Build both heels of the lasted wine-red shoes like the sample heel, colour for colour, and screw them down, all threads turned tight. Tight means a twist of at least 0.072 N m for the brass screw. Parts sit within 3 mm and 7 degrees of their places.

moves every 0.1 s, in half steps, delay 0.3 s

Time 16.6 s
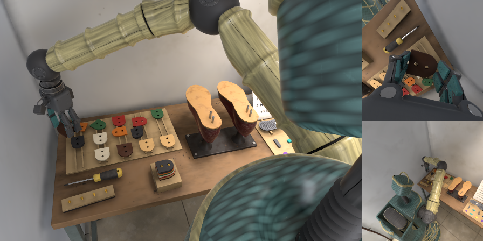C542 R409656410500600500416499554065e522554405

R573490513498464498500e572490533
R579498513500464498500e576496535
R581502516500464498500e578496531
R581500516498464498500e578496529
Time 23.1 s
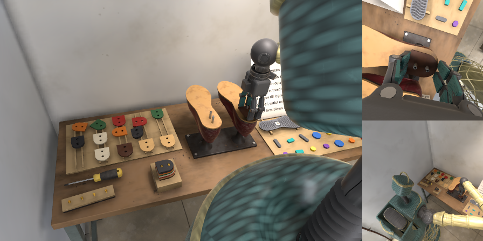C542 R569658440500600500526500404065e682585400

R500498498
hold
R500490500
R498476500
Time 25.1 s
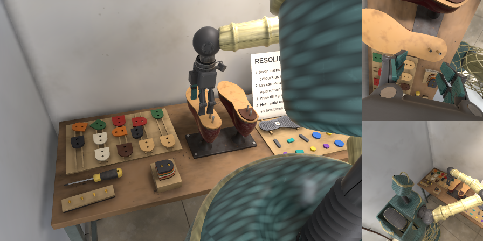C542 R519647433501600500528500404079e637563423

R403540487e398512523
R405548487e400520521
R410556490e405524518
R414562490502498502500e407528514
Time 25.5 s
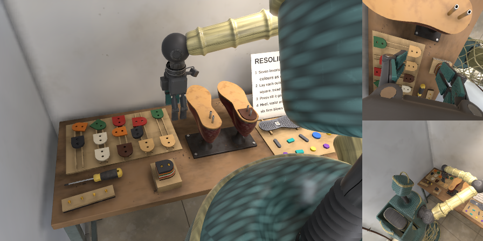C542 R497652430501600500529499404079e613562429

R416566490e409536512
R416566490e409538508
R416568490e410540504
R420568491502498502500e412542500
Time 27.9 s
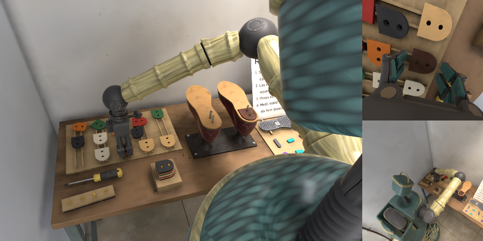C542 R450695423500600500532500405079e559585434

hold
R500498500500500500482
R500500500
hold
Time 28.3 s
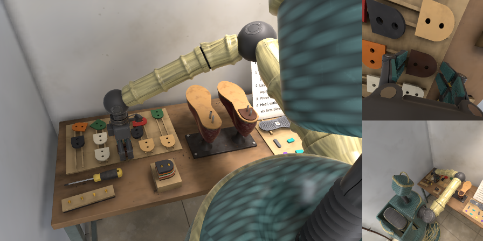C542 R451698423500600500532500405079e559588434

hold
R500498500
R500490500500500500494
R502478498
R508460499
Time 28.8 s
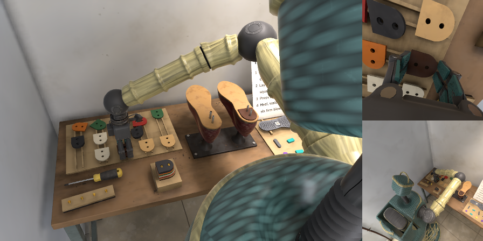C542 R451698423500600500532500405065e559588434

R518444499e528468500
R540434501e552464504
R560430502500502500500e570456503
R570430503e578452499
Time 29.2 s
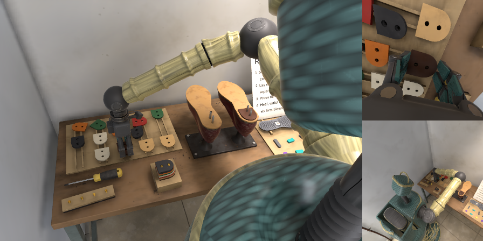C542 R451693423500600500531500405065e561584434

R576430503e582456498
R578430503e587456494
R576432503498502498500e585462492
R578432503e587464488
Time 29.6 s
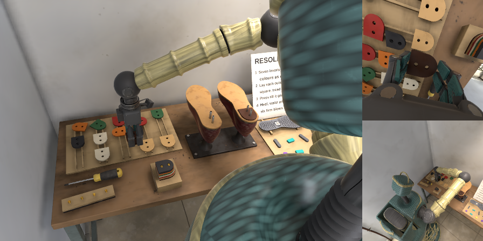C542 R463679424499600501531501405065e575575434

R578434503e587468486
R582438504e591472482
R586446504500502498500e596478480
R592458504e598488479
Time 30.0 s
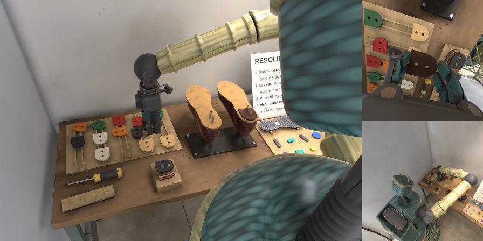C542 R480663425499600500530500405065e595566432

R594470504498502498500e600496477
R588484504e592504478
R578496503e580510479
R562502502
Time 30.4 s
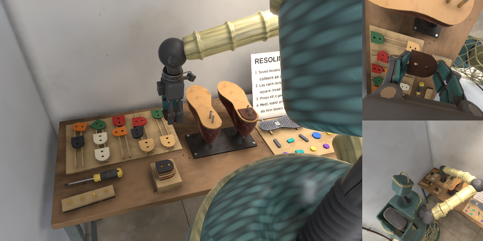C542 R499651426499600501529501404065e616561428

R548504501
R532502500
R520502499
R508502501
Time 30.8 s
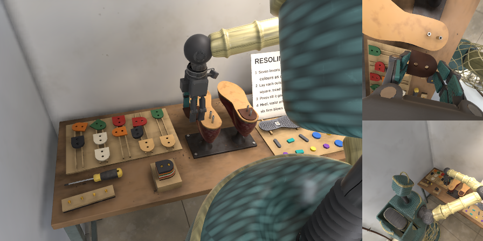C542 R517649427500600500528500404065e634563424

hold
hold
hold
hold
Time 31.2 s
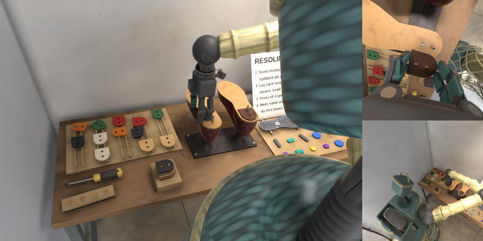C542 R522650427500600500528500404065e639563422

R508500501
R518498503
R534496506e539514489
R543498509
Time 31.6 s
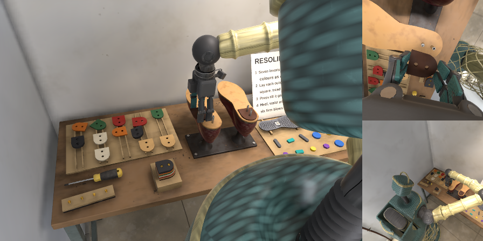C542 R522650427500600500528500404065e639563422

R540500507
R528502506
R514506503
R504512500
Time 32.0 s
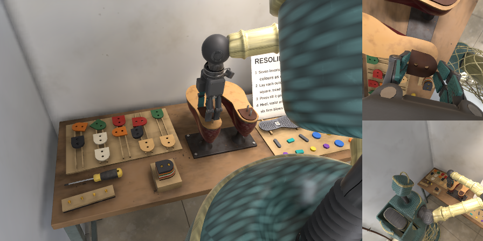C542 R530650429500600500528500404065e646566419

R500514500500502500500
R500510500
R500504498
hold
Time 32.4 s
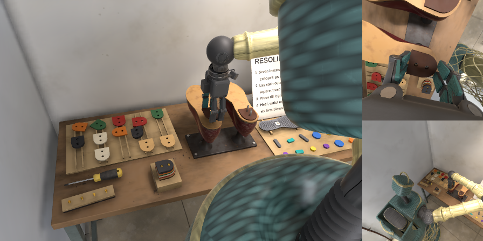C542 R533652429500600500528500404065e650567418

hold
hold
hold
R498508500
R498518500
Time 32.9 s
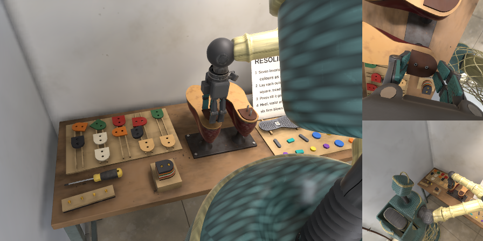C542 R533653429500600500527500404065e650568418

R500526500e497516508
R500528500
R500522500
R500514500500498500511
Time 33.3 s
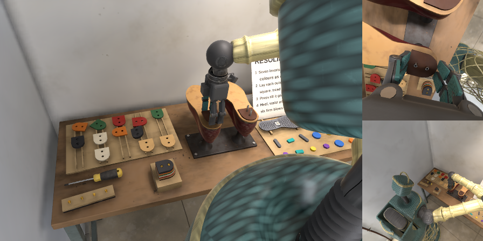C542 R532655429500600500527500404065e649568419

hold
R498502500
hold
R500498498
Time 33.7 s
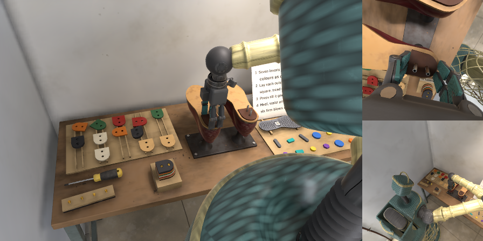C542 R533660430500600500528500404069e649570420

R500490498
R498478498
R498458500500502500500
R496446500500502500494e507484490
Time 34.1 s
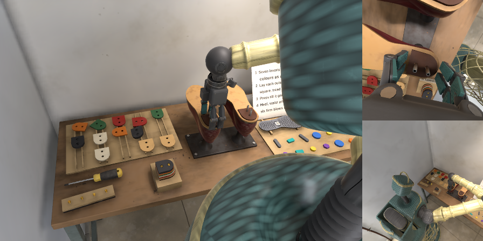C542 R533660430500600500528500404076e649571420

R488448499500506500500
R476464500500512500500
R460480503500518500500
R446492502500524500500
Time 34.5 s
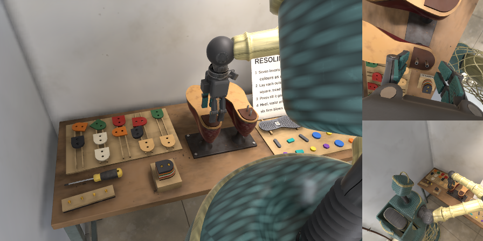C542 R532650429500600500527500404070e650567418

R436498502500530500500e434482522
R430500503500534500500e428484523
R428502503502536500500e425478519
R428504501502536500500e425480517
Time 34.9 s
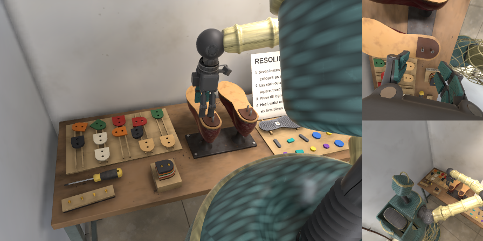C542 R523646430500600500511500401070e642562420

R432510501500536500500e429486515
R436518504500536502500e433492513
R440526504502536502500e435498514
R444532502502534502500e437502514
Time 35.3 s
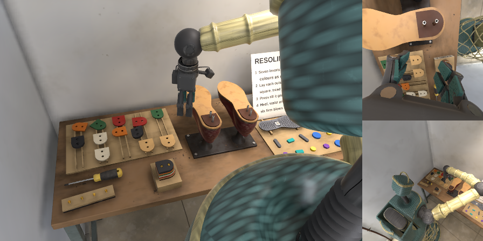C542 R507647430501600500484500401070e625558425

R450540501500534500500e441506512
R452548501500536500500e441510512
R456554503502536502500e445512510
R458558501502536502500e445516510
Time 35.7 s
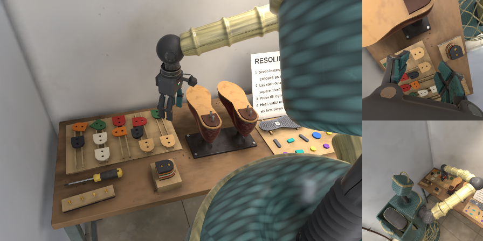C542 R494654431500600500458500409070e610557428

R460558501502534500500e445520510
R460560501500534500500
R458560501500536502500
R460558501502536502500e445520506
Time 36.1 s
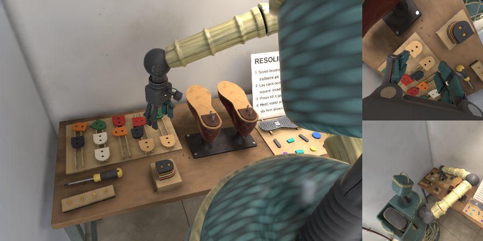C542 R484666431500600500434500425070e597560430

R466556502502534500500e451526507
R470554500502530500500e457528507
R480550501502526502500e466520504
R488544501500524502500e476516502
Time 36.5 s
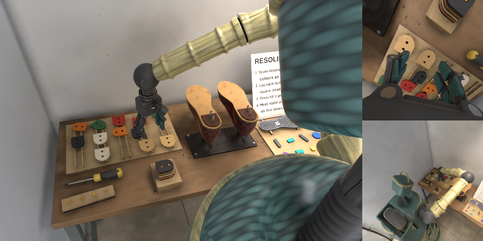C542 R475679432500600500416500445070e583565432

R494536500500518502500e484516503
R498528500500514500500e488514503
R500518500500510500500
R500510498502506500500
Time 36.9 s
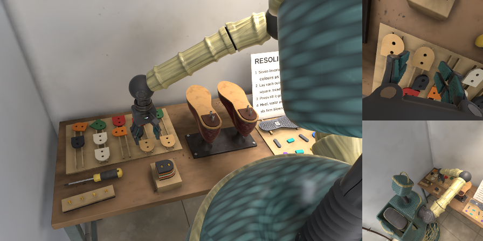C542 R471690432500600500407500463070e575570433

R500504498
R500500500500500500500
hold
hold
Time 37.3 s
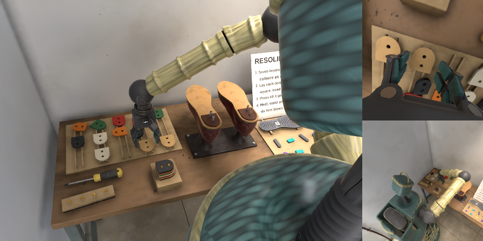C542 R471694432500600500405500469070e573572433

R500504498
R502510498
R502516498500498500500
R500518498
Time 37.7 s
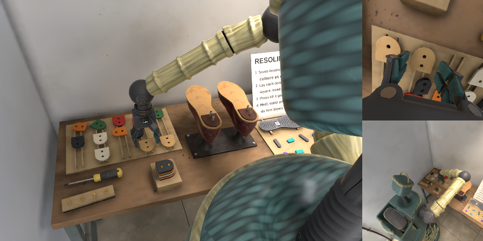C542 R471694432500600500405500469070e573572433

R500514500
R500508500
hold
hold
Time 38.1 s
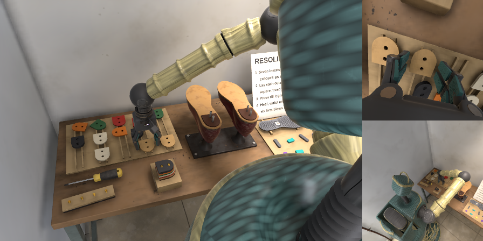C542 R471697432500600500405500468070e572573434

R498500500500500500483
hold
hold
hold
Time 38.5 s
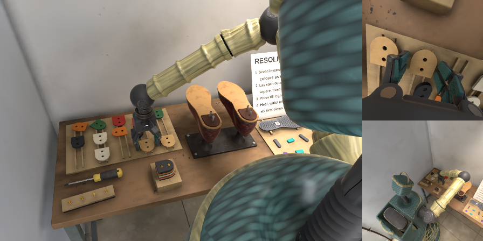C542 R471698432500600500405500468070e572574434

R500498498
R500488498500500500493e508498501
R502476500500500500504e512492499
R506454502e520476495
R514434503e531464492
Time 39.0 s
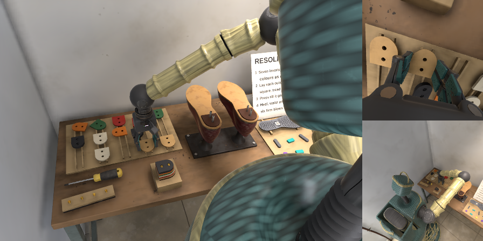C542 R471698432500600500405500468058e572574434

R530418506e549454489
R543410509500502500500e565452488
R551404512e573450485
R553406514e575454483
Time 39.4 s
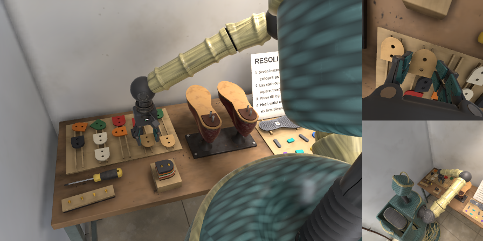C542 R473688432500600500405500468058e577569433

R559412514e577460481
R565416514498502498500e580464479
R575426517e588472478
R587440520e594482476
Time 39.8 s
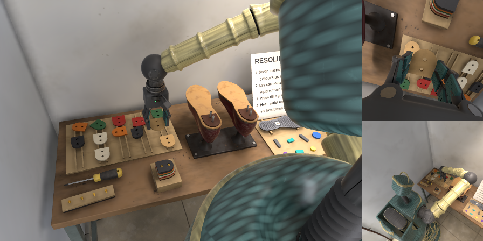C542 R483668435499600501405499469058e593558429

R595456524e600492477
R601470525498502498500e600502477
R605486525e600510475
R607498525e600518473
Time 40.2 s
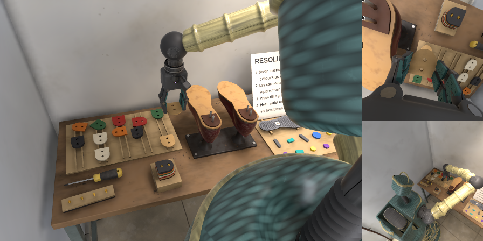C542 R500652439499600501405499470058e613552424

R605502525e596524472
R605504525e594528470
R606506527500502498500e595530466
R605506525e591534464
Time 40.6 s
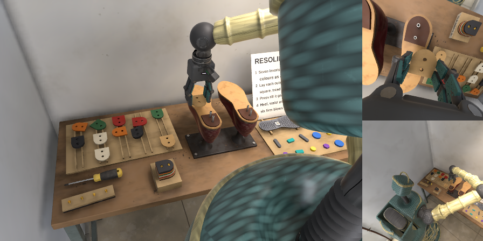C542 R522648445499600500404499471058e635554419

R597506523e583534464
R585506520e568532467
R569504517
R553502514
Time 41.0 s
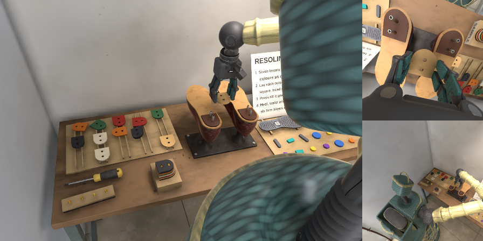C542 R546648450499600500404499471058e656561412

R536502508
R522502505
hold
R500500500500502500500
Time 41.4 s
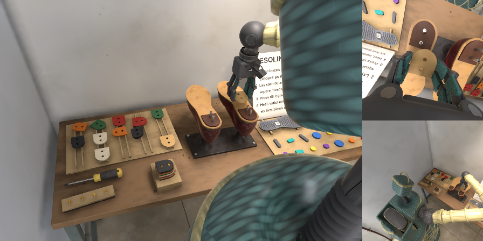C542 R561649454500600500404500471058e669567405

hold
hold
R503498490
R506498476
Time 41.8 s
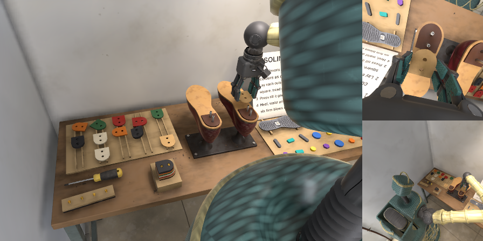C542 R564649455500600500404500472058e671568404

R511498459e525514484
R514498447e531520480
R513500451
R511502463
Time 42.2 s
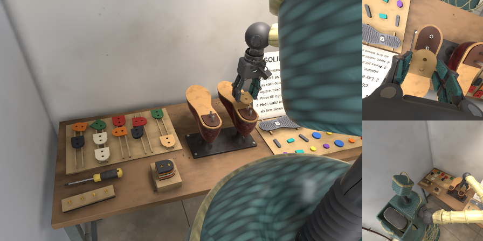C542 R565649453500600500404500472058e673568403

R505508478
R501514490
R500514498
R500510500
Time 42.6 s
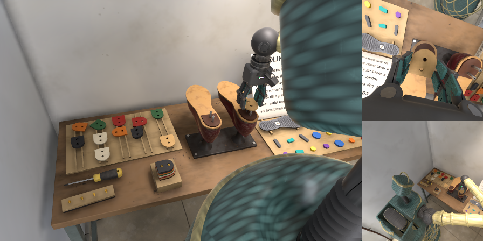C542 R568650443500600500404500472058e679572399

hold
R498502498
hold
hold
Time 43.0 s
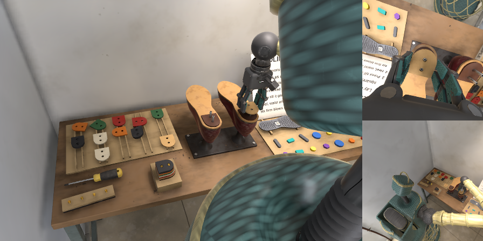C542 R569652442500600500404500472058e679572399

hold
hold
R498498500
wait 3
R498506498
R498514498
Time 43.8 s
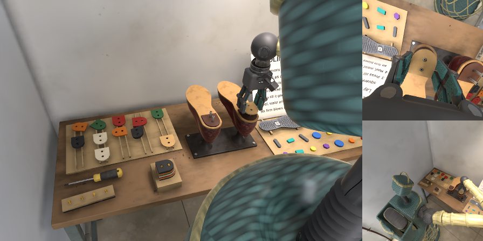C542 R568653442500600500404500472058e679572399

R498520500
R498522500
R500518500
R500514498500500500510
hold
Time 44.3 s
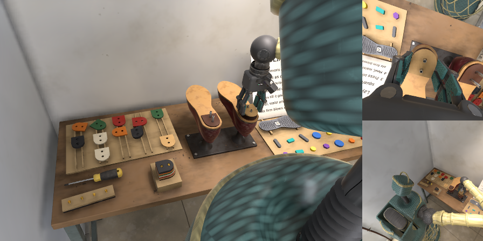C542 R568655442500600500404500472058e678573399

hold
hold
R498498500
R498490500
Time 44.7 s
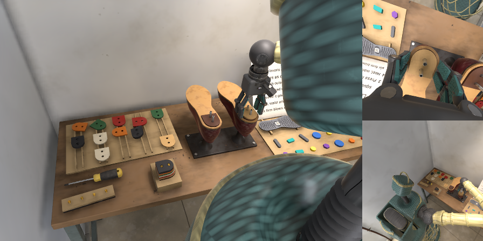C542 R568659442500600500404500472068e678573400

R498478500
R496460500e506498494
R492446499502500500503e502490494
R474454498
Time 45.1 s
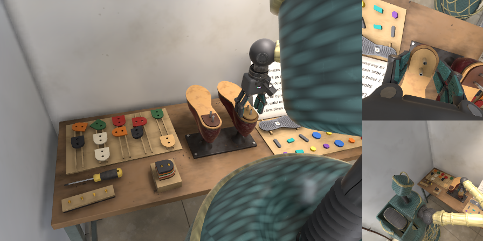C542 R568657442500600500404500472068e678573400

R452470497500498500500
R424484497
R408494498e417454546
R398500497e406458550
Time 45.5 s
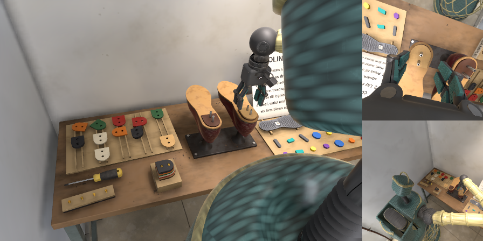C542 R565648442500600501404500472071e677570399

R396500497e403462547
R394498495e401464543
R394498495e401470539
R394500497500498502500e399476535
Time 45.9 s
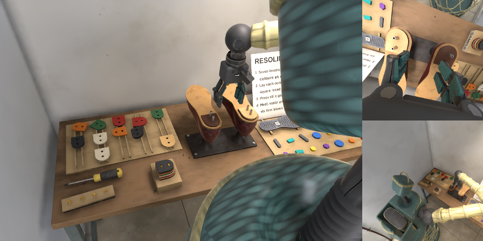C542 R544646441501600500404501471071e660560409

R394500497e398482533
R396506497e398488529
R398514497e400494527
R406534498e404508528
